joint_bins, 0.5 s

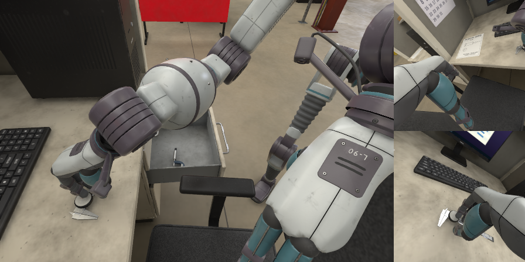R joints 46 19 -15 84 -11 -91 69, 787 -372 343, 2 0 -100, 48 -87 1, 21, tips 22 38 153, 30 81 156, 6 78 154. L joints 56 16 -45 112 10 -100 48, 678 -27 503, 0 0 -100, -100 0 0, 119, tips 21 13 152, 30 -130 154, 6 -130 154. Torso joints 501. Camera 823 -57 782, -56 -42 -71, -63 77 4

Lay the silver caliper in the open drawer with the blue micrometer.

138 127 128 115 131 131 122 121 128 114 128 128 136 127 128 142 129 127 128 128 128 128 128 128 255 128 128 128 128 128 128 128 128 128 128
